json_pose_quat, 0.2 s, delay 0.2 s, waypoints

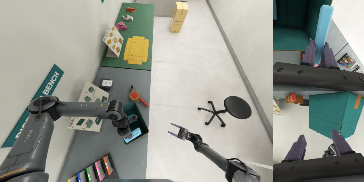R 279 -305 130, 41 91 -7, -89 38 -25, 64. L 224 51 304, -36 -19 -92, -80 -45 40, 20. Base. Head 0 64. Camera 222 0 1004, 44 0 -90, 0 -100 0
{"right": {"position": [0.279, -0.305, 0.130], "rotation": [0.617, -0.470, 0.558, 0.294], "gripper": 0.064}, "left": {"position": [0.224, 0.051, 0.304], "rotation": [0.174, 0.844, -0.495, -0.109], "gripper": 0.020}, "base": [0.000, 0.000, 0.000], "head": [-0.001, 1.120]}

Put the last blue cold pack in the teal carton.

{"right": {"position": [0.279, -0.305, 0.129], "rotation": [0.616, -0.469, 0.561, 0.294]}, "left": {"position": [0.266, 0.047, 0.226], "rotation": [0.110, 0.839, -0.528, -0.070], "gripper": 0.016}, "head": [-0.005, 1.120]}
